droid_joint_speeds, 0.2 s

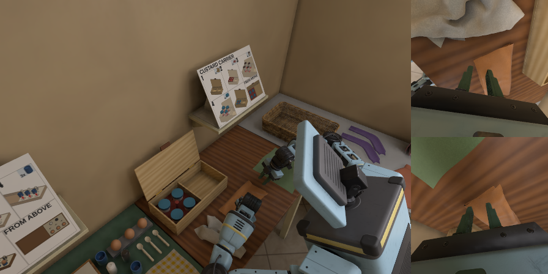R joints 111 46 -79 120 -107 79 6, 507 -145 70, 30 22 -93, -89 41 -19, 29. L joints 105 40 -71 126 70 -91 143, 461 115 70, 26 -19 -95, 85 -43 32, 30. Torso joints 337. Base. Camera 132 733 1141, 51 -57 -65, -74 -67 0

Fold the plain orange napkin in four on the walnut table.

[0.09, -0.26, 0.06, -0.41, 0.30, 0.33, 0.43, 0.70, 0.18, -0.17, -0.05, -0.21, 0.26, -0.26, -0.47, 0.73, 0.000, 0.000, 0.000, 0.00]
